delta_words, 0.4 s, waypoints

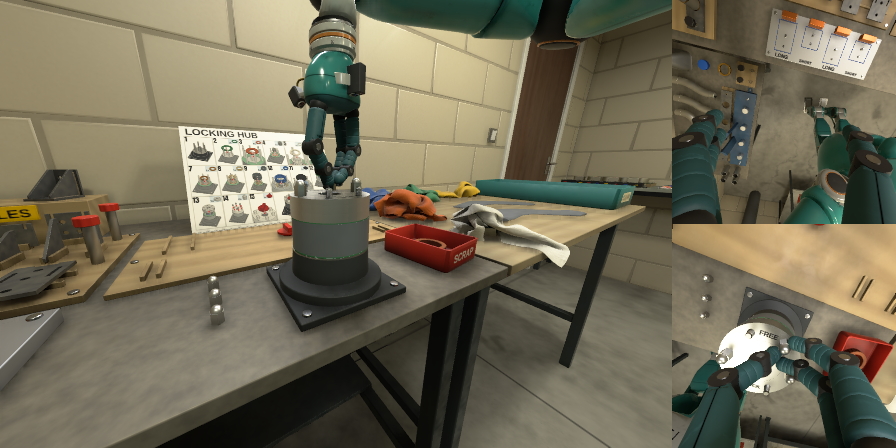R -4 18 331, 0 100 0, 60 0 80, 0, tips 0 -12 146, 12 12 147, -12 -2 142. L -460 -246 -172, 0 100 0, 77 0 64, 126, tips 0 75 145, 12 -74 147, -12 -74 147. Base. Head -40 15. Camera 1017, 0 26 97, 100 0 0

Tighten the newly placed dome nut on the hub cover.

R left 1 up 3 away 2 open 12t500495499i500506500m500511502 L away 1 B500500500
